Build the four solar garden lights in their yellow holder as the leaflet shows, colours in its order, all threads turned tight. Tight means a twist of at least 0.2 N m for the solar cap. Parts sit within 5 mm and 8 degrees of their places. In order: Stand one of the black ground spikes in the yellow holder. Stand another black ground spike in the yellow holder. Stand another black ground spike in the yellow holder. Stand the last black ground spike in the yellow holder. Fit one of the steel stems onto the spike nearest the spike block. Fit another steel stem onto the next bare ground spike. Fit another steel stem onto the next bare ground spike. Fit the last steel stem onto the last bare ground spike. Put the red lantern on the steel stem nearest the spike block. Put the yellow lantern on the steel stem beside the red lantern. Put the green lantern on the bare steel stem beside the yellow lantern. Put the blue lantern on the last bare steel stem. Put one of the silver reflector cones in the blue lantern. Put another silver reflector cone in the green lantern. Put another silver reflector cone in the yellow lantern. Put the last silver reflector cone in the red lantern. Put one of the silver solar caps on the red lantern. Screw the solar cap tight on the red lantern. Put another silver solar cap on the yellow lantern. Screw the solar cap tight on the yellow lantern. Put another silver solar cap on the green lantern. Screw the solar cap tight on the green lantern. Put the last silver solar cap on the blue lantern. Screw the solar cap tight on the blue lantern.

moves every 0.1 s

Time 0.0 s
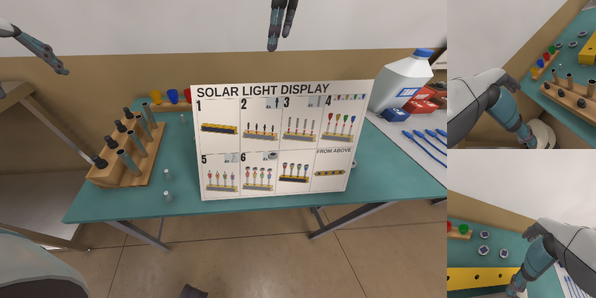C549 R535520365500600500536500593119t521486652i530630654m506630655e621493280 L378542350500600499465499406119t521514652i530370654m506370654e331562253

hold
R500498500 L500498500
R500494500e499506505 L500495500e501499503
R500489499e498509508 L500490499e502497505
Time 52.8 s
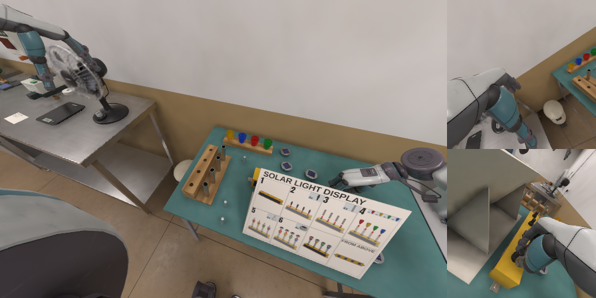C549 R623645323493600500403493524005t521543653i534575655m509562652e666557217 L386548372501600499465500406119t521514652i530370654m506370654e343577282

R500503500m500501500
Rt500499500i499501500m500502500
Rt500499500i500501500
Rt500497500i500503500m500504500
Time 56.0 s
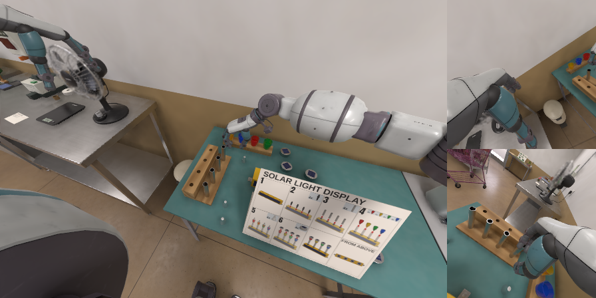C549 R515629377499600499403499525034t521531653i533585655m509585654e624554297 L387548372500600499465499406119t521514652i530370654m506370654e343577282

R461509520e466504525
R470512515501500499500e472506519
R479511511e480507512
R489508505e490505505
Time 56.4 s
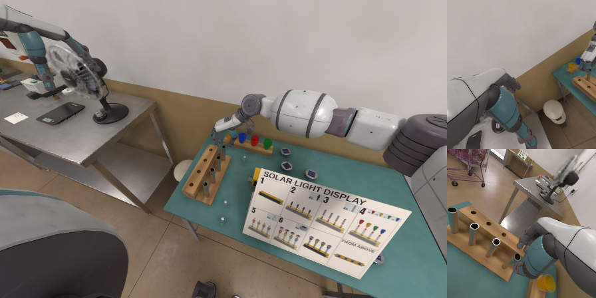C549 R503634383500600500403500525034t521531653i533585655m509585654e611557305 L387548372501600499465499406119t521514652i530370654m506370654e343577282

R497503502
hold
hold
R500508500t500502500i500498500m500499500
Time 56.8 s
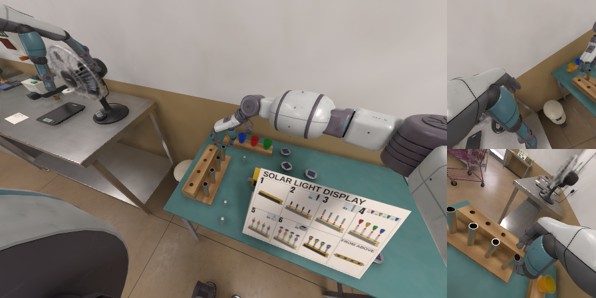C549 R503635384500600500403500525034t521531653i533585655m509585654e610557306 L387548372501600499465500406119t521514652i530370654m506370654e343577283

R500516502t500501500i500499500m500499500
R500520502t500506499i500497499m500498499
R500517502t500502500i500498500m500498500
R499511501t500503500i500498500
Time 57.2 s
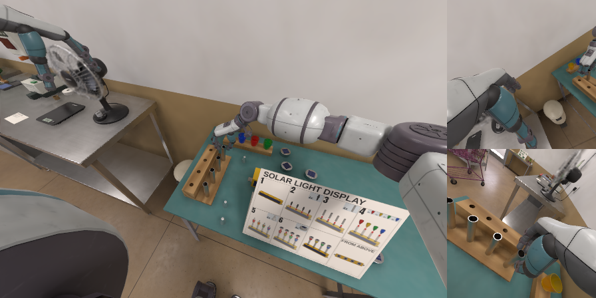C549 R503642384500600500403500525028t522534653i533583654m509583654e609562306 L387548372501600499465500406119t521514652i530370654m506370654e343577282

Rt500499501i500501501m500500501
Rt500501500i500499500m500499500
Rt500506499i500496499m500497499
Rt500503500i500496500m500497500
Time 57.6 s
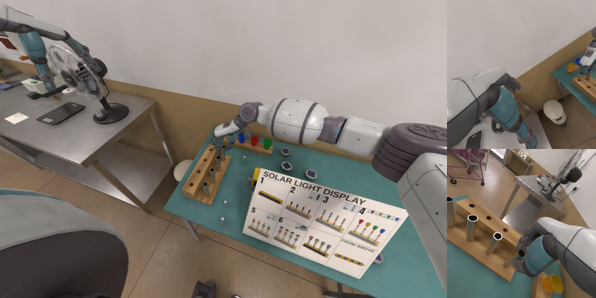C549 R503642384500600500403500525023t522537653i533580654m509581654e608563306 L387548372501600499465500406119t521514652i530370654m506370654e343577283

Rt500504500i500496500m500496500
Rt500502501i500497501m500496501
Rt500503500i500495500m500495500
Rt500501500i500494500m500495500
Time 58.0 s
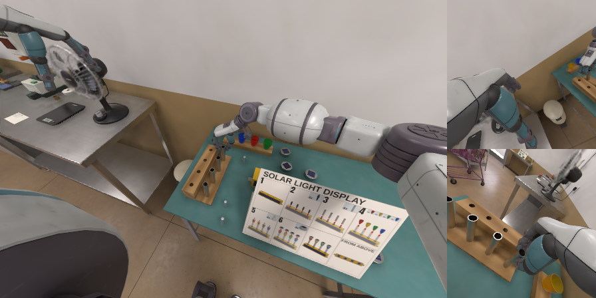C549 R503642384500600500403500525017t522539654i534577655m509576654e608563306 L387548372501600499465500406119t521514652i530370654m506370654e343577282

Rt500499500i500499500m500495500
Rm500495500
Ri500501499m500495500
Rm500495500
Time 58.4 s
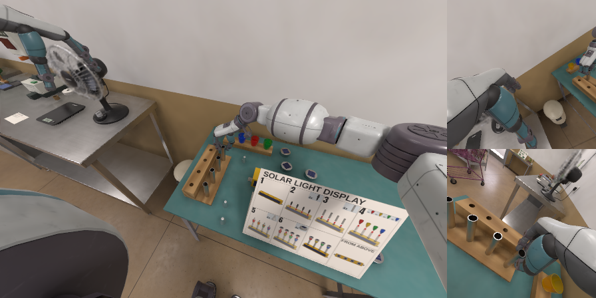C549 R503642384500600500403500525015t521537654i534577655m509570655e608563306 L387548372501600499465500406119t521514652i530370654m506370654e343577282

Rm500495500
Rt500503500i500499500m500500499
Rt500508498i499497499m500499498
Rt501513497i499494499m500497498
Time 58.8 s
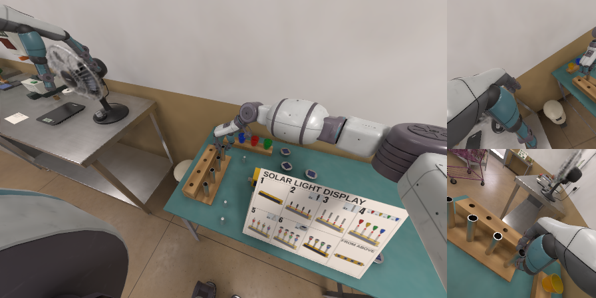C549 R503642384500600500403500525012t521540653i534577655m509567653e608563306 L387548372501600499465500406119t521514652i530370654m506370654e343577282

R500497500t502514496i499492498m500495498
R500484500e503488501
R501469500t502512497i498489497m499497499e506479501
R501460500e506476501
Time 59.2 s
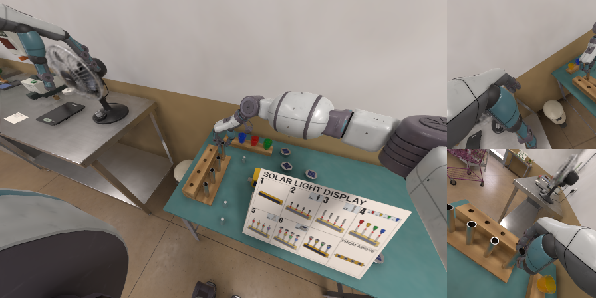C549 R503633384500600501403500525007t520543653i534577655m508563652e610558306 L386548372501600499465500406119t521514652i530370654m506370654e343577282

R503461498t503512497i498488497m500498500e507479499
R514466490i498488496e517481491
R527472481500498500500e529484482
R537479473e537488475
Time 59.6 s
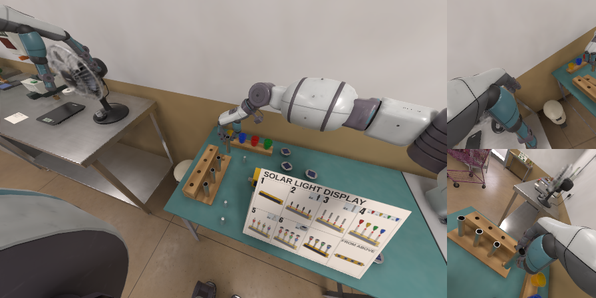C549 R511620378500600501403500524006t520543653i534577655m509562652e617550302 L387548372501600499465500406119t521514652i530370654m506370654e343577282

R542484470499498501500e539492470
R543487469499498501500e538494467
R543489470499497500500e536495466
R543492469e535497465
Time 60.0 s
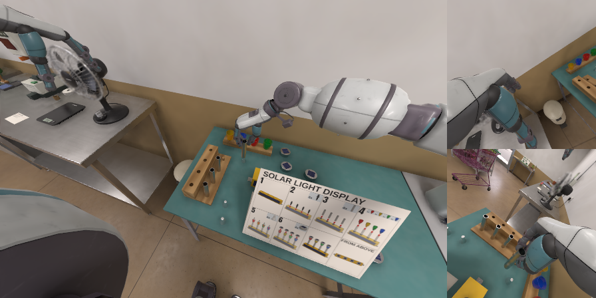C549 R529614365500600501402499521006t520543653i534577655m509562652e634546288 L386548372501600499465500406119t521514652i530370654m506370654e343577282

R543494469499498500500e533498463
R542495470499497500500t505512496m500501500e530499462
R539497472e525499465
R532502477498498500500e519502471
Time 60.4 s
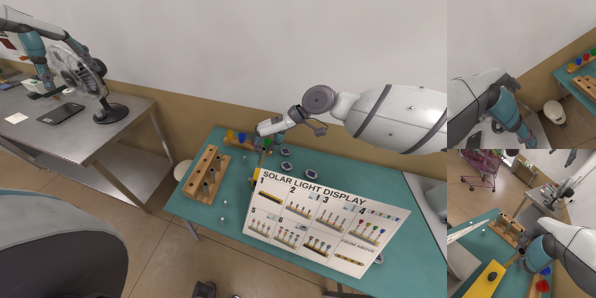C549 R546612353499600501402499518006t520543653i534577655m509563652e647545272 L386548372501600499465500406119t521514652i530370654m506370654e342577283

R524506483e514503478
R514508491
R506510496
hold
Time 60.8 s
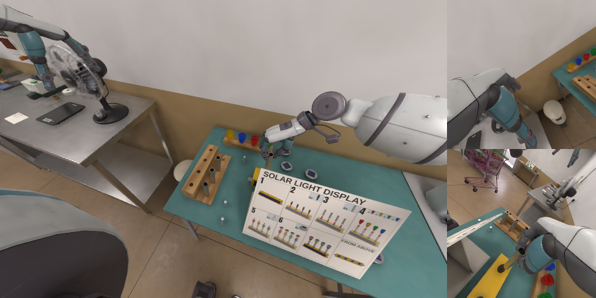C549 R551615349499600500401499517006t520543652i534577655m509563652e651547265 L386548372501600499465500406119t521514652i530370654m506370654e343577282

R500502500
hold
hold
R504503500499500504500
R507506500497500507500
